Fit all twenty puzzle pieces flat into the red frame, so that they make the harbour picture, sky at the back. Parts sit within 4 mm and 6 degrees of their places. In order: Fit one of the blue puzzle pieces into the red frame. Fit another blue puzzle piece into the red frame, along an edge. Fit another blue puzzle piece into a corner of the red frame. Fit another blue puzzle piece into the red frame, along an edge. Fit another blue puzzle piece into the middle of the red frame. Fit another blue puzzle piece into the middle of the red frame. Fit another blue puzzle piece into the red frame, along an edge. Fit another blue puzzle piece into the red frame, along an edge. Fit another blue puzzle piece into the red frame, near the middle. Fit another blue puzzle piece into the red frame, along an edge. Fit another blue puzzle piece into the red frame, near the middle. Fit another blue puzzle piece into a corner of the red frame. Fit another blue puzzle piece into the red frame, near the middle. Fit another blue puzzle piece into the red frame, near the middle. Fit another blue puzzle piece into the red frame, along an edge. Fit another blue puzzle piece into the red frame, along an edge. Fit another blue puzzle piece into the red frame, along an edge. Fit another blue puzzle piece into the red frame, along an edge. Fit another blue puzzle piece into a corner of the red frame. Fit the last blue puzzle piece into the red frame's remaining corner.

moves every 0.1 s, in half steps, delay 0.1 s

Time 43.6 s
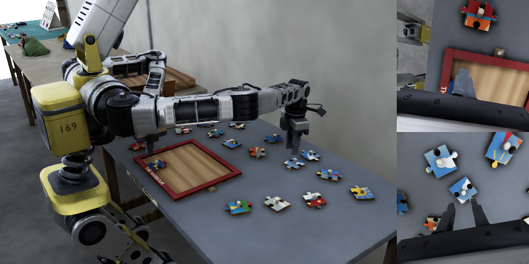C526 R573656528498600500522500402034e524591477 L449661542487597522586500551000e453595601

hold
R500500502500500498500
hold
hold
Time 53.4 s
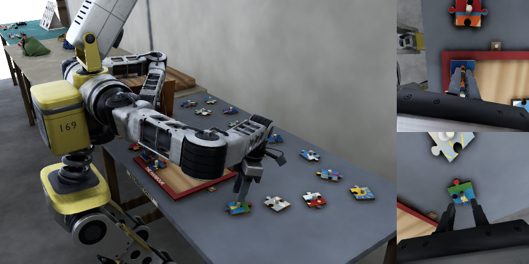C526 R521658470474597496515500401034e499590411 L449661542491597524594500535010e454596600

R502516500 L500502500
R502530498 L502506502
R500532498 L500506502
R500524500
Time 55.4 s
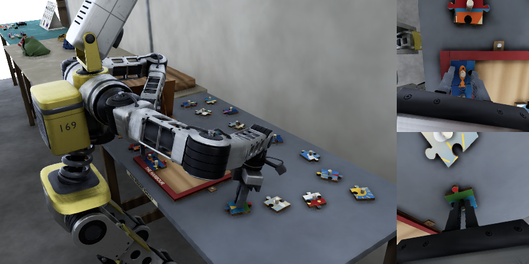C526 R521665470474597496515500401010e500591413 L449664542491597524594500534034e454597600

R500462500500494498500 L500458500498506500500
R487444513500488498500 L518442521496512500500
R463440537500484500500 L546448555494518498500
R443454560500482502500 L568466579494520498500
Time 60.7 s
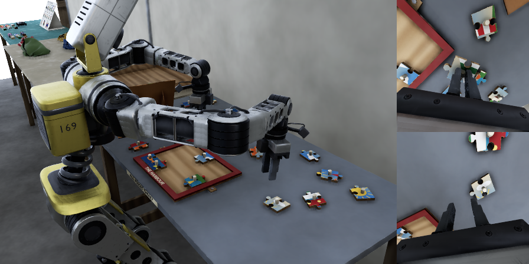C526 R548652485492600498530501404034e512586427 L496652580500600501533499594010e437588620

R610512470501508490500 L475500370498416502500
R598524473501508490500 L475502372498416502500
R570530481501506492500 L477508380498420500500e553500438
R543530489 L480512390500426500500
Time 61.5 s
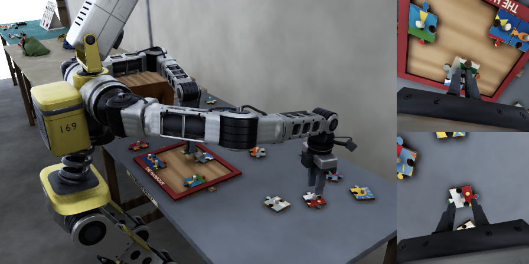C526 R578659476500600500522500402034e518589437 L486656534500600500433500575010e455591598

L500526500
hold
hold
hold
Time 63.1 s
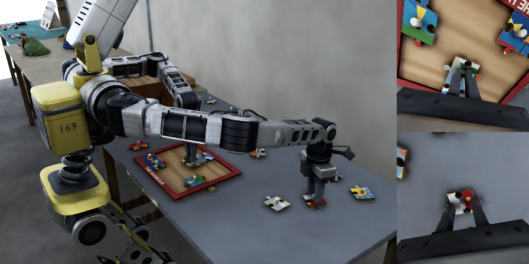C526 R578666476500600500522500402034e518592439 L487664533500600500430500572010e456595597

hold
L498502500
hold
hold
R500500500500500500466 L500502500500500502524
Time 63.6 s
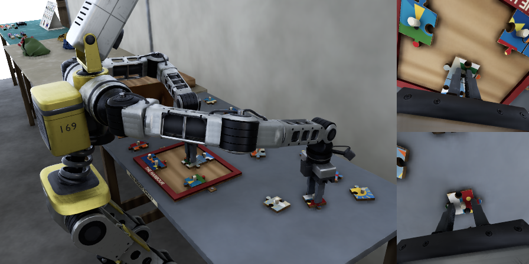C526 R578666476500600500522500402034e518592439 L487664533500600500430500572010e456596597

hold
hold
hold
R500494500 L500494500500502500500
R500470500500508500500 L500468500500514500500
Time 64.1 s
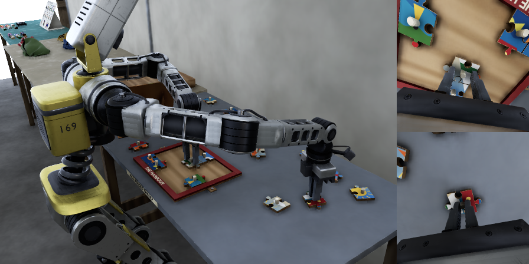C526 R578666476500600500522500402010e518592438 L486665533499600500430500572034e456596597

R492444503500518500500 L503444510498528502500
R456436521500528502500 L510442553498542504500
R417446540500534502500e479468460 L517456597498552506500
R392468552500536500500e479480460 L521476622498556506500
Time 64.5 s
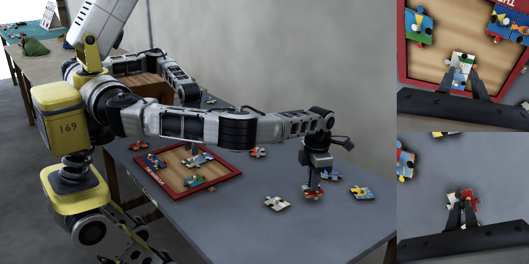C526 R574656477500600500509500400010e517588435 L488655538498600499446500584034e454591601

R384488554500538502500e482494469 L525492630498558506500
R382500556500538502500e491498485 L525498630498558506500
R380502557500538502500e496498494 L523500630500558506500
R378502557500538502500e502496502 L523500630502560506500
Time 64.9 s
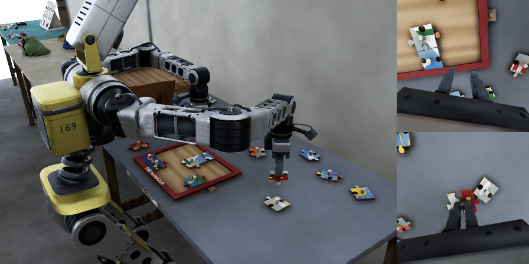C526 R550652489501600500482500402010e513585428 L493652565493600499485500599034e443590614

R378502555502538502500e509496517 L522500632502560506500
R380502557502538502500e516496531 L519502632502558506500
R380502557500538502500e523490544 L512502633504558506500
R380502557500538502500e528488560 L506500633504560504500
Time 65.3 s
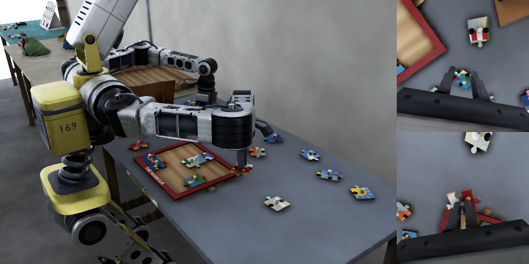C526 R524652502501600500455500411010e515584431 L498652594489599503529501596034e438590619

R380502557500538502500 L500498632506560504500
R378502557500538502500 L492500632506560504500
R380502557502538502500 L486502633506558504500e481496515
R386508554502536502500 L478502631506558504500e473492516
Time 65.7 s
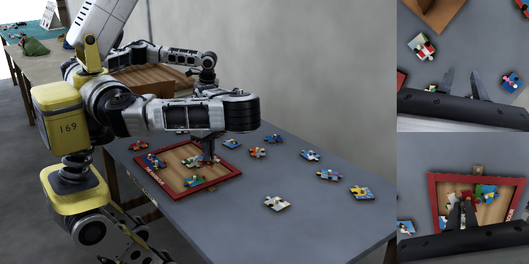C526 R498652515501600500431500427010e521582448 L498652623488599511567500574034e433590622

R398514547500532502500 L469498628506560502500
R425520535500524502500 L457500625508560503500
R454526523502516502500 L449502621508558503500
R479534511 L450512609506554500500
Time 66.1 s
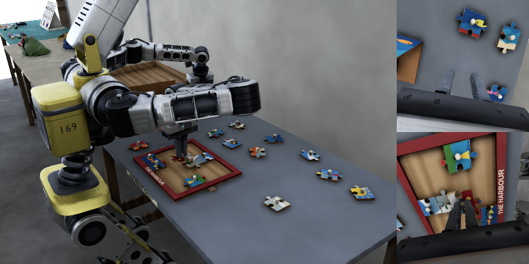C526 R478655525500600500416500445010e524583472 L491652651492598519592500539034e426589627

R494538504500502500500e499518518 L455520595506550500500
R500524500 L467528570506538500500
R500508500 L479528541504526500500
L491518517502514500500
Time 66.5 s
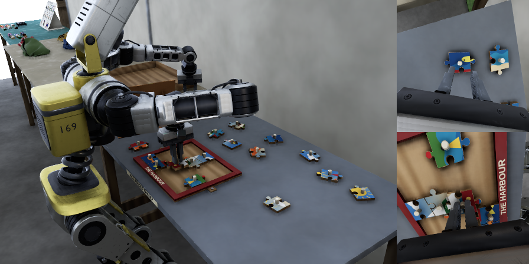C526 R475661526500600500415500448010e524587477 L482656672499597525600500504034e417592631

hold
hold
hold
hold
R502502500 L498516500
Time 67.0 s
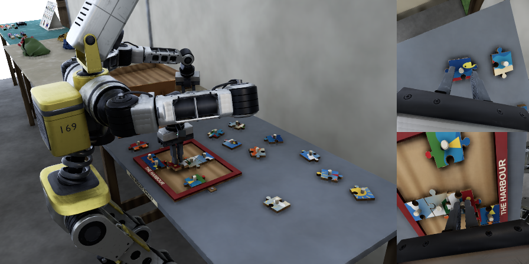C526 R475661526500600500415500448010e524587477 L481658674501597526600500498034e415593632

R502504500 L498530500e504504498
R500510500 L498532500e506508498
R500512500 L500522500
R500512500 L500516500
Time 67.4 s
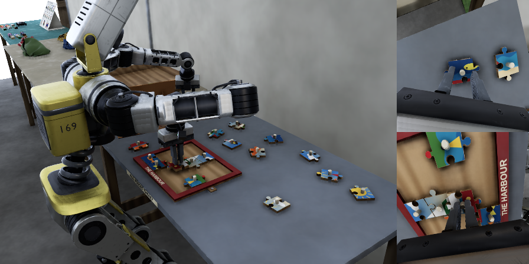C526 R475662526500600500415500448010e524587477 L480663674500597526600500498034e416594631

R500510500
R500506500 L500502500
R500502500
hold
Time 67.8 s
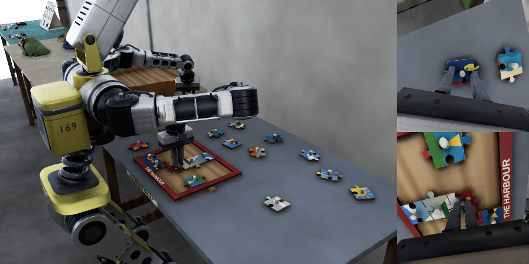C526 R475664526500600500415500448010e524589477 L481665674501597526600500498034e416595631

hold
R500502500500500500524 L500500500500500500466
hold
hold
R500500500
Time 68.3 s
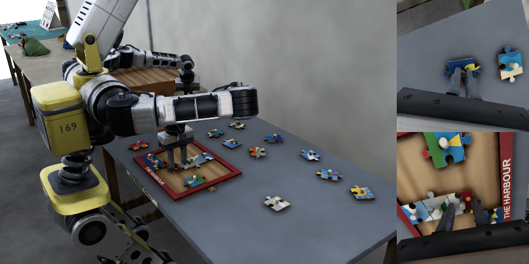C526 R475665526500600500415500448034e524589477 L481665674501597526600500498010e416595631

R500484500502506502500 L500484500500494500500
R502454500502514502500 L500456500500486500500
R528440496504526500500 L512438477500478500500
R571446489506536502500 L531442438500470500500
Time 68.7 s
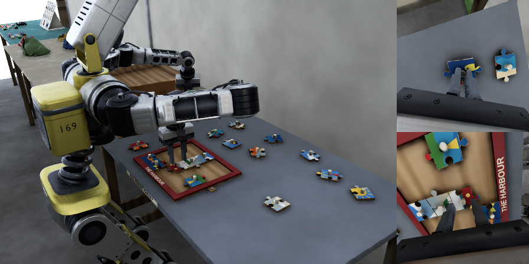C526 R477657526500600502409500458034e524585472 L481657672498597526600500508010e417592631

R605464484506540502500 L547460407500464502500
R621484485506542502500 L554480392500462502500
R625496485506542502500 L552496387500462500500e556486472
R628500483506542500500 L547500383500462500500
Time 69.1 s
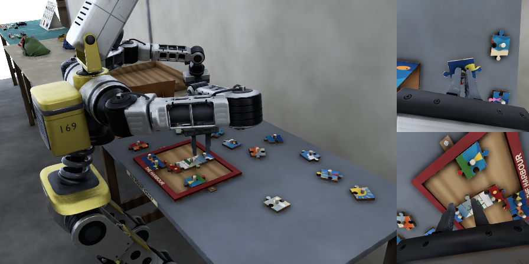C526 R499652523499600506401500484034e523583455 L491652653492597525595500531010e423590628

R628500483506542498500e486500445 L539500380500462500500
R628500483508542499500 L529502378498462500500
R625500485508542499500 L519500377498462500500
R626502483506542498500 L511500374500462500500
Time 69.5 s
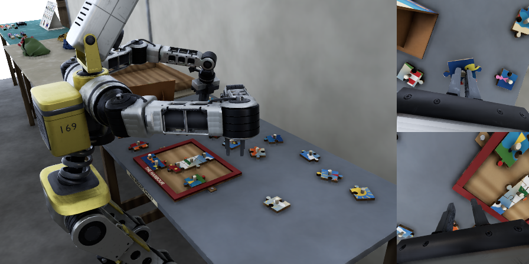C526 R527652519501599512401499516034e520585442 L498652627485597521582500557010e434588622

R628500483506542496500 L501500374500462500500e532498474
R627500485506544494500 L491502375498462500500e526496478
R625500485506542494500 L481500378498462500500
R625502485506542496500 L471502378498462500500
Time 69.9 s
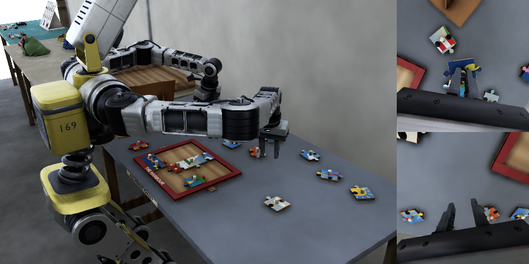C526 R554652514507599515411500546034e519586441 L497652599480597517563500577010e441588616

R627500485506542494500 L461500381500462500500
R627502485504542494500 L454498384500462502500e517504485
R619506489504540494500 L452500386498464502500e517502481
R605516490504536494500 L452500390498464500500e522504478
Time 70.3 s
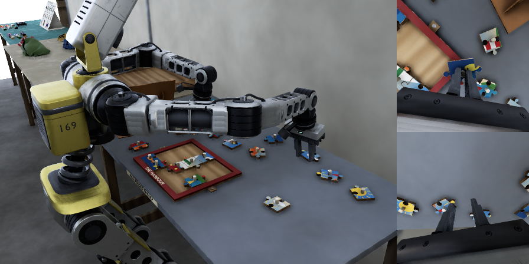C526 R582652510515598516430499572034e522588450 L488652574476597511540500592010e444590613

R587522492502532494500 L452500392500464500500e524506476
R560528496500524494500 L452500388498464500500e526506470
R534526500500514496500 L452500386498462500500
R514516503 L450500384500462500500
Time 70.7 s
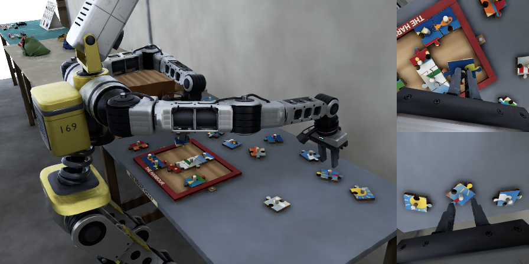C526 R598657507521597514447500585034e524593464 L477652550475597504514500599010e449591607

R502504504500502498500 L450502386500462502500
R500500502 L454508394498464500500
L462514411498470500500
L474520438498478500500
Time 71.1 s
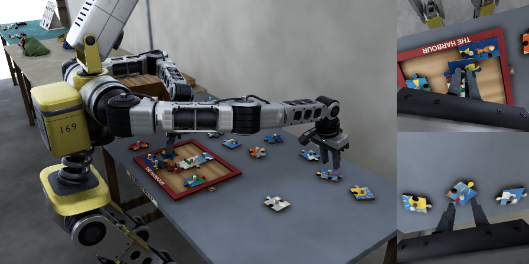C526 R599658508522597513448500586034e524594467 L466653526475597497487500599010e456593597

L487526463500486500500
L493534485
L498534496500498500500
L500520500
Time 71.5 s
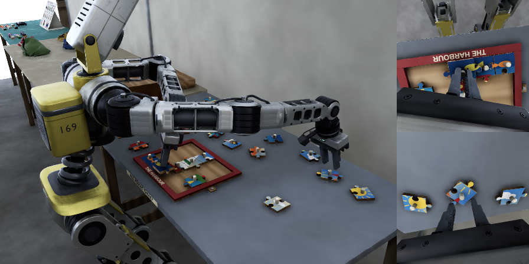C526 R599658508522597513448500586034e524594467 L463660519475597495479499598010e459597591

hold
hold
R500516500 L502500502
R502532498 L504502504498498500500
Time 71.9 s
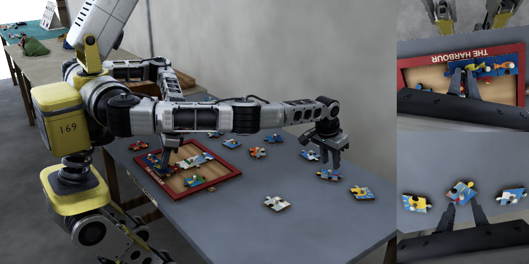C526 R599658508522597513448500586034e524594467 L463661519475597495478500598010e458599591

R502534498 L504504502
R500526500 L502504500500500500500
R498514502 L500504502
R500508500 L498502502
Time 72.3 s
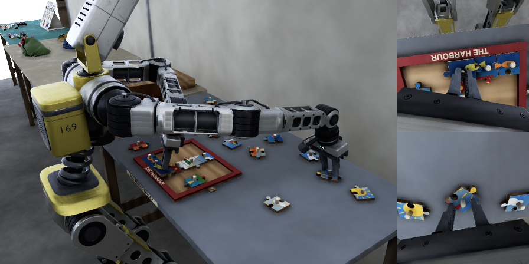C526 R599665508522597513448500586034e524598468 L464662519475597494478500597010e458599591

L496502500
L498502498
hold
L502502498
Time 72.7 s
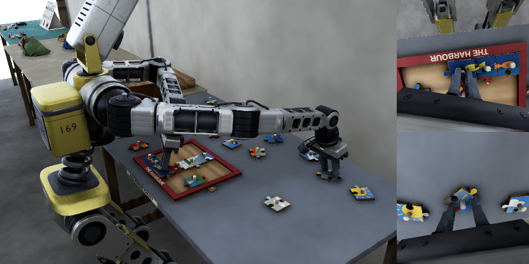C526 R599666508522597513448500586034e524598469 L463662519475597494478500597010e458599591

L502504498
R500500500 L502508500
L500510502
L498514502
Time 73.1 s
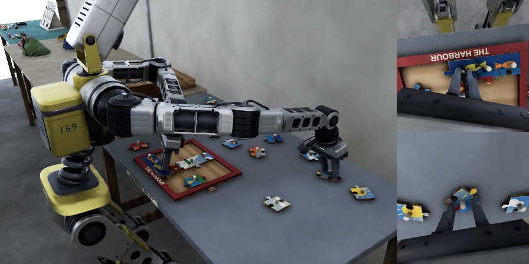C526 R599665508522597513448500586034e524598469 L464663519475597494478500597010e458599591

hold
hold
L496510502
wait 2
L496506502
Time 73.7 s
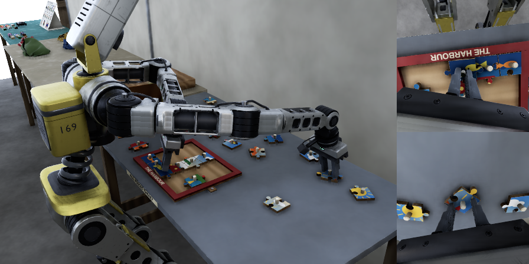C526 R599666508522597513448500586034e524598468 L464663519475597494477500597010e458600591

L496502502
L498498500500502494500
L498496500501502490500
L498494498503500488500
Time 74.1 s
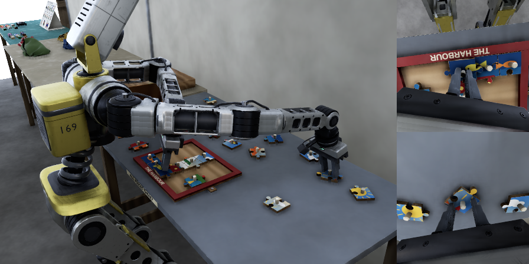C526 R599666508522597513448500586034e524598468 L464663519478597495478500598010e458599591

L500492498503500488500
L500492498
L502492500e500488502
hold
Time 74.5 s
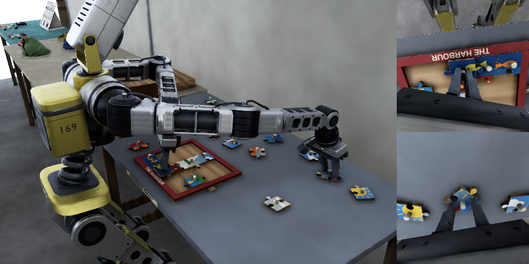C526 R599665508522597513448500586034e524598468 L464661519484599496478500598010e458597591

hold
hold
hold
L498500500502500494500
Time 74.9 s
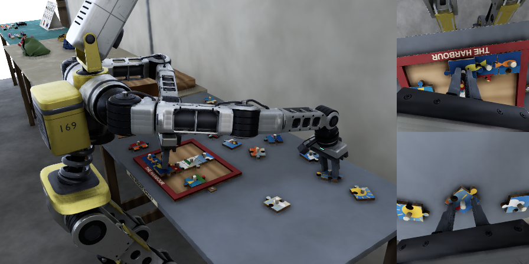C526 R599666508522597513448500586034e524598469 L464661519484599496478500598010e459596591

L496500500503502490500
L496500500503502492500
hold
L500504502
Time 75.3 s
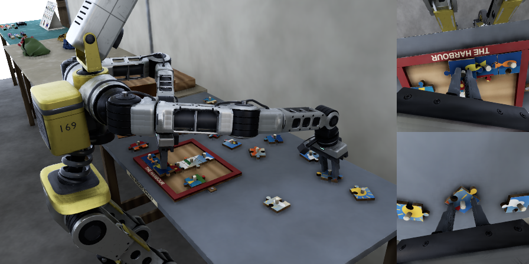C526 R599666508522597513448500586034e524598469 L463661519489599498479500598010e459595590

L500506502
L500506500
L500504496
L502502496
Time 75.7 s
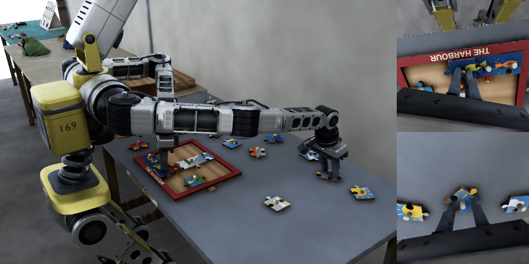C526 R599666508522597513448500586034e524598469 L463662519489599498479500598010e459595590

hold
L502502502
L500502504
hold
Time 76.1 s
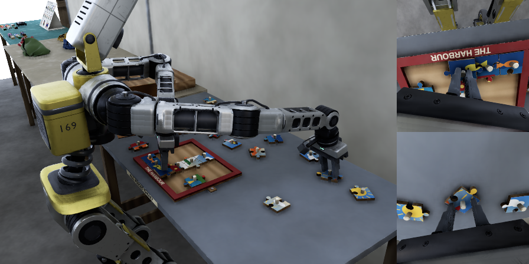C526 R599666508522597513448500586034e524598469 L464662519489599498479500598010e459595590

L496500500
L498502500
L500506498
L500510498
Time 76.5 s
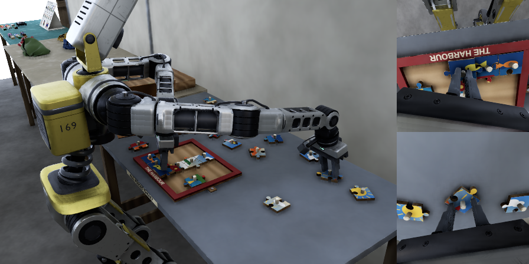C526 R599665508522597513448500586034e524598469 L463662519489599498479500598010e459595590

L500514500
hold
hold
L498510500
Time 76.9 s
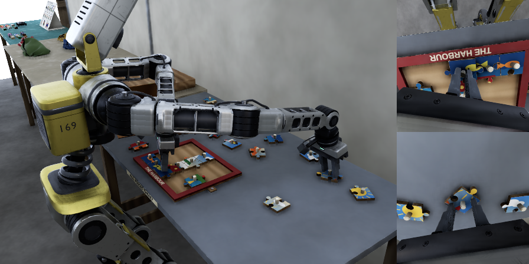C526 R599666508522597513448500586034e524598469 L464663519489599498479499598011e459596590

hold
L498508500
L498504500
L498500500
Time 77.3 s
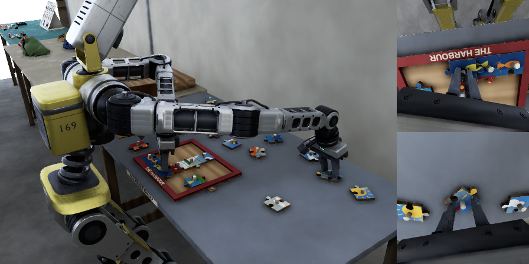C526 R599666508522597513448500586034e524598469 L464663519489599499479499598011e459596590

L498498500498500498500
L498498500498500496500
L500496500500500494500
L500496500500500494500
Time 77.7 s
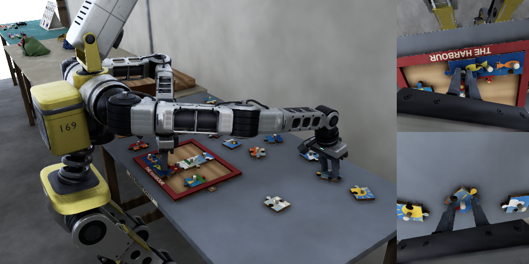C526 R599666508522597513448500586034e524598469 L464663519491600498479500598010e459595590

L500494500
L500494500
hold
L500498500
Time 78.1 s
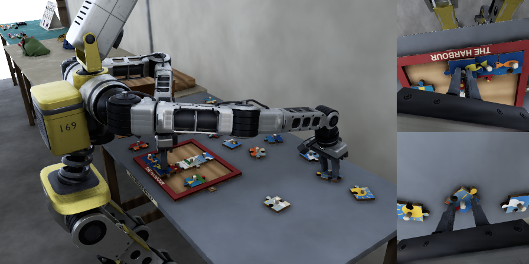C526 R599665508522597513448500586034e524598469 L464662519494600498479500598010e459594590

hold
hold
L500502498502500498500
L500504498502498496500
L502504500
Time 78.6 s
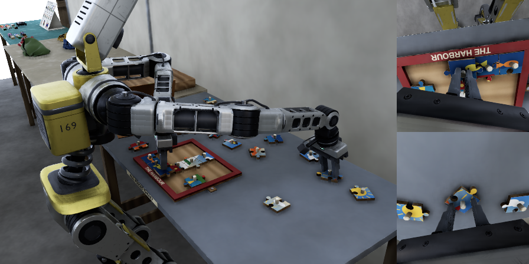C526 R599666508522597513448500586034e524598469 L464662519494600499479500598010e459594590

L502502502500500498500
L502502502
L498502502
hold
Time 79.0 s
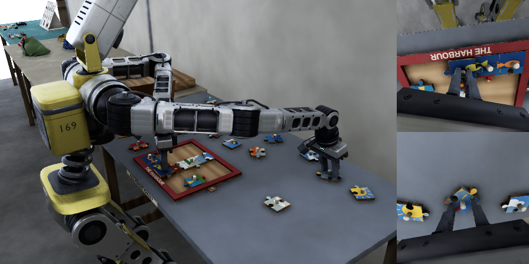C526 R599666508522597513448500586034e524598469 L464662519496600499478500598010e459594590

L496500500
L498500498
L502502496
L502504498
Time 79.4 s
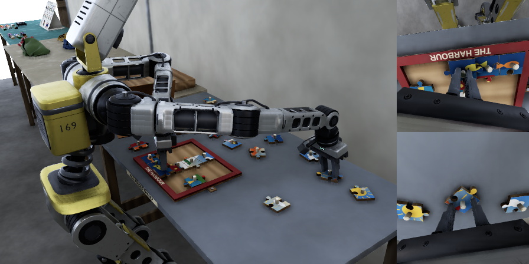C526 R599666508522597513448500586034e524598469 L463662519496600499478500598010e459594590

L500506500
L500510502
L500514502
hold
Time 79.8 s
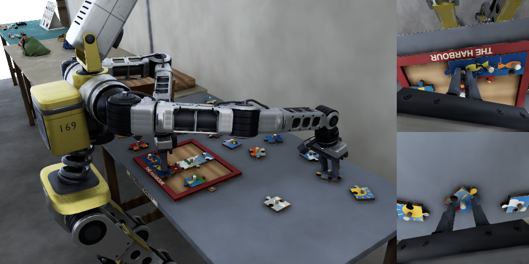C526 R599665508522597513448500586034e524598469 L464663519496600499478500598010e459595589

hold
L498506504
L498502504
L500500502
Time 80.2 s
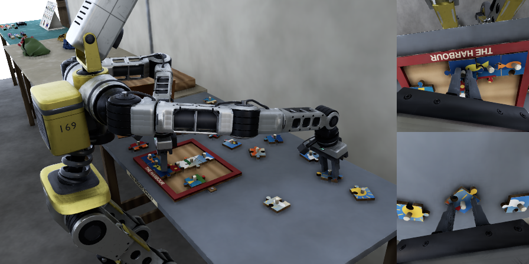C526 R599666508522597513448500586034e524598469 L464663519496600499478500598010e459595589

L500498502500498502500
L500498502500498504500
L502498500
L502494500
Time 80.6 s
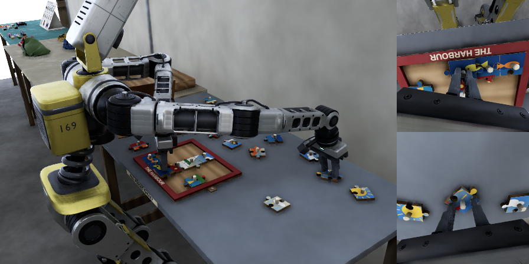C526 R599666508522597513448500586034e524598469 L464663519494600499477499597010e459595590

L500492500
hold
hold
hold
L502502500500500498500
